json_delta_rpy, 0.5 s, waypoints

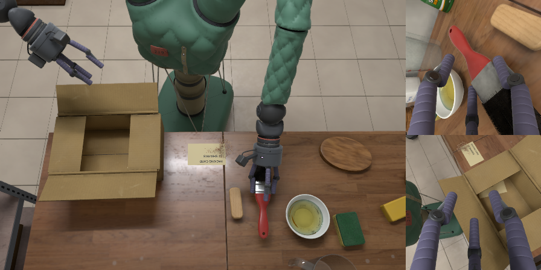R 469 -96 304, 7 72 -69, 92 21 32, 50. L 581 437 78, 79 21 -58, -7 -91 -41, 59. Camera 830 317 1019, -36 -11 -93, -30 96 1

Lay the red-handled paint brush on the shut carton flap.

{"right": {"position": {"x": -0.3, "y": -0.9, "z": 0.1}, "rotation": {"roll": 0.1, "pitch": 0.0, "yaw": 0.0}}, "left": {"position": {"x": -23.5, "y": -180.9, "z": 99.7}, "rotation": {"roll": 0.8, "pitch": 8.9, "yaw": -23.6}, "grip": 0.49}}
